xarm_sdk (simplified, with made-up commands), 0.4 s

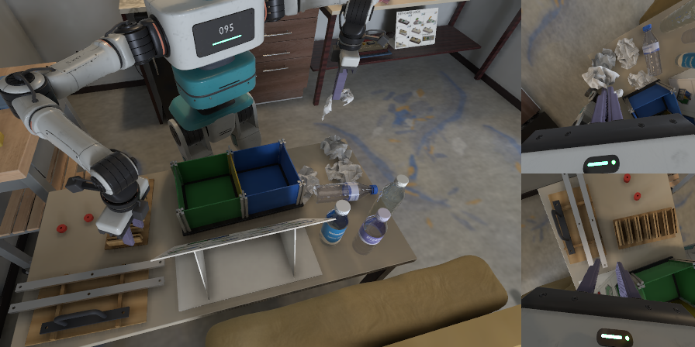R 445 -474 961, -16 -15 -98, -67 74 0, 38. L 398 251 1038, 0 -1 -100, 76 -65 1, 2. Base. Camera 892 -409 1616, -50 36 -79, 58 82 1
right.set_servo_cartesian([444.7, -473.9, 960.8, -179.9, -12.7, -137.8])
right.set_gripper_position(252)
left.set_servo_cartesian([397.6, 251.1, 1038.0, 179.7, 0.5, 49.5])
left.set_gripper_position(15)
base.move(0.0, 0.0, 0.0)

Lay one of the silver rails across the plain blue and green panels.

right.set_servo_cartesian([437.4, -576.4, 961.3, -179.8, -15.5, -125.2])
left.set_servo_cartesian([397.6, 251.2, 1037.8, 179.8, 0.4, 49.5])
left.set_gripper_position(0)
base.move(0.1, 0.0, 0.0)
